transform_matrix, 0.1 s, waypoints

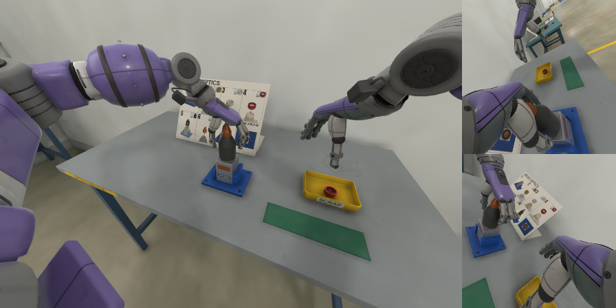R 563 30 1017, 0 0 -100, 77 64 0, 96, tips 15 -12 123, 21 106 124, 4 107 125, -13 107 121. L 520 267 969, -1 2 -100, -54 84 2, 65, tips 16 -7 124, 21 -87 125, 4 -87 126, -12 -87 121. Base. Camera 187 46 1226, 68 43 -59, 53 -85 0
right matrix: -0.642 0.766 0.002 0.563 0.766 0.642 0.000 0.030 -0.002 0.002 -1.000 1.017; gripper: 0.096; thumb: 0.015 -0.012 0.123; index: 0.021 0.106 0.124; middle: 0.004 0.107 0.125; ring: -0.013 0.107 0.121
left matrix: -0.842 -0.539 -0.007 0.520 -0.539 0.842 0.016 0.267 -0.003 0.017 -1.000 0.969; gripper: 0.065; thumb: 0.016 -0.007 0.124; index: 0.021 -0.087 0.125; middle: 0.004 -0.087 0.126; ring: -0.012 -0.087 0.121
base: 0.000 0.000 0.000

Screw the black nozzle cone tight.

right matrix: -0.636 0.772 0.000 0.563 0.772 0.636 0.001 0.030 0.001 0.001 -1.000 1.017; gripper: 0.095; middle: 0.004 0.106 0.125
left matrix: -0.407 -0.913 -0.002 0.520 -0.913 0.407 0.001 0.267 0.000 0.002 -1.000 0.970; thumb: 0.016 -0.006 0.124
